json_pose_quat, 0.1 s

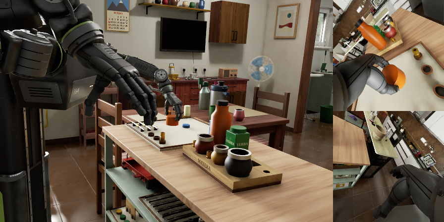R 354 -423 314, 2 1 -100, 98 -18 2, 81, tips 13 -17 100, 18 95 101, 3 95 102, -10 96 99, -24 93 82. L 362 451 105, 0 0 -100, -78 63 0, 52, tips 13 -9 104, 20 -74 105, 5 -73 105, -8 -33 50, -18 -33 45. Base. Camera 479 -873 426, -11 97 -21, 99 12 4
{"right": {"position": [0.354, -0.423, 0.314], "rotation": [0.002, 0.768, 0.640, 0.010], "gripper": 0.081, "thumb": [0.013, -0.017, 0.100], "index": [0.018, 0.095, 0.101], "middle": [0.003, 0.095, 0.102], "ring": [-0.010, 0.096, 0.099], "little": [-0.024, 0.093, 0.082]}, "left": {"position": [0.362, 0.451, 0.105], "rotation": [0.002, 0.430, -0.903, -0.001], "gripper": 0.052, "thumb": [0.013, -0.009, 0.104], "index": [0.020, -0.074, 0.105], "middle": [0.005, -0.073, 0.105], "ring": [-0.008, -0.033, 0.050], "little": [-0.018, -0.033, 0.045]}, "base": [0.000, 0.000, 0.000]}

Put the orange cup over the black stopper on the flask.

{"right": {"thumb": [0.013, -0.017, 0.099], "index": [0.018, 0.095, 0.100], "middle": [0.003, 0.096, 0.102], "ring": [-0.010, 0.095, 0.099]}, "left": {"position": [0.400, 0.421, 0.159], "rotation": [0.010, 0.433, -0.901, -0.008], "gripper": 0.038, "thumb": [0.014, -0.026, 0.102], "index": [0.019, -0.066, 0.105], "middle": [0.005, -0.064, 0.104], "ring": [-0.008, -0.034, 0.049], "little": [-0.018, -0.033, 0.044]}}
